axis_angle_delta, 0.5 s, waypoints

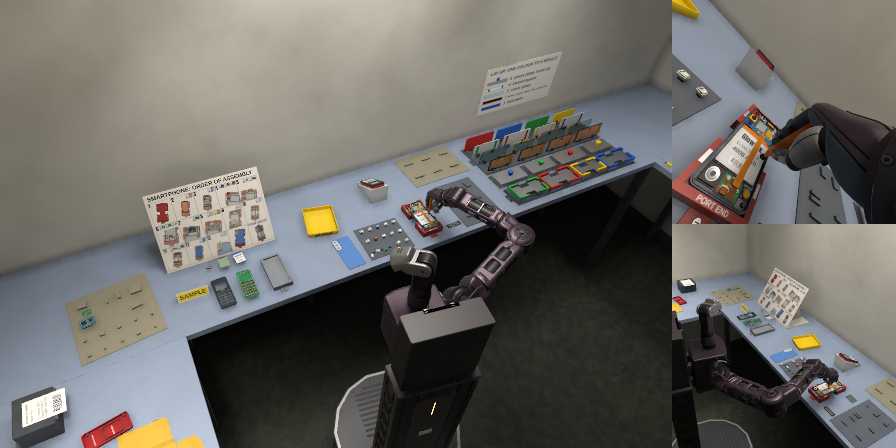R 560 -288 905, 19 -3 -98, 97 18 18, 1, tips 13 33 104, 21 47 106, 6 45 105, -9 36 47, -18 35 43. Base. Camera -716 481 2276, 67 -20 -72, -27 -96 1

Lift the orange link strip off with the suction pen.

position: 0.6 1.2 -1.8; rotation: -0.14 0.99 0.02 0.8; gripper: 0.0; thumb: -0.1 1.1 -0.5; index: -0.2 -0.9 -0.3; middle: -0.1 -0.7 -0.3; ring: 0.0 0.0 0.0; little: 0.0 0.0 0.0
